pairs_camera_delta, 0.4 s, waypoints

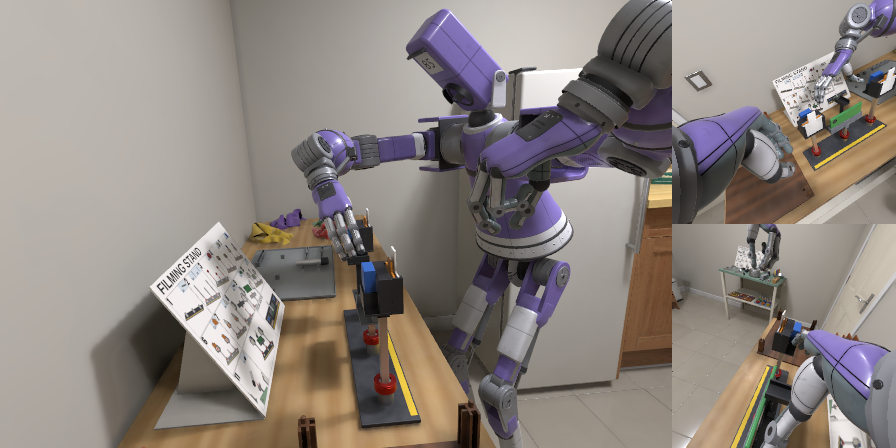R 43 40 731, 41 88 23, 1 24 -97, 96, tips 15 -36 107, 21 129 107, 4 130 108, -12 127 107. L 210 -5 456, 8 87 49, 100 -5 -8, 13, tips 15 -33 124, 24 -60 126, 6 -61 125, -10 -40 66. Base. Camera 1283, -6 -97 -25

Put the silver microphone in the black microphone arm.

R: position x=-4 y=-49 z=-12 thumb thumb_x=+0 thumb_y=+4 thumb_z=+4 index index_x=+0 index_y=-2 index_z=+3 middle middle_x=+0 middle_y=-4 middle_z=+3 ring ring_x=+0 ring_y=-3 ring_z=+3 | L: grip=-1 index index_x=+0 index_y=-1 index_z=+0 ring ring_x=+0 ring_y=+0 ring_z=+0 | base forward=+0 left=+0 turn_left=+0.0
